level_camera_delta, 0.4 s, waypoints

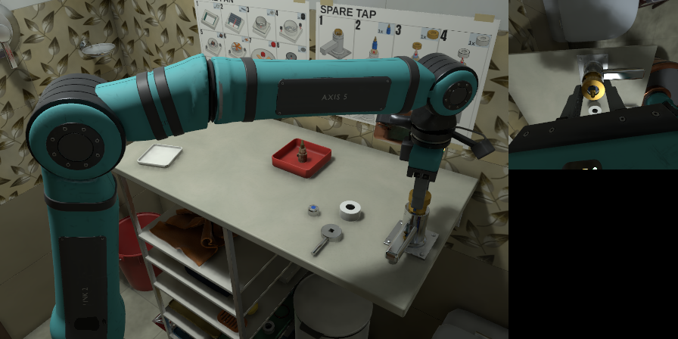R 278 511 630, 0 100 0, -47 0 -88, 38. Camera 629, -4 56 83, 100 7 0

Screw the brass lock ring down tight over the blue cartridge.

R499506500500500500462
